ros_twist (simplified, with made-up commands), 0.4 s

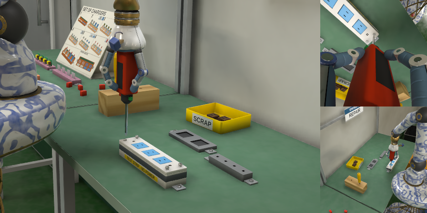R 219 -241 183, 0 0 -100, 16 99 0, 39, tips 0 -25 144, 19 18 144, -31 7 145. Base. Camera -674 -937 467, 80 53 -28, 56 -83 3

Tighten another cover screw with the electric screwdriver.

twist: {linear: {x: 0.035, y: -0.014, z: 0.016}, angular: {x: 0.01, y: -0.01, z: -0.31}}
gripper: {position: 0.024}
thumb: {thumb_x: 0.000, thumb_y: 0.000, thumb_z: 0.000}
index: {index_x: 0.001, index_y: 0.002, index_z: 0.002}
middle: {middle_x: 0.001, middle_y: 0.001, middle_z: 0.000}
cmd_vel: {linear: {x: 0.000, y: 0.000}, angular: {z: 0.000}}
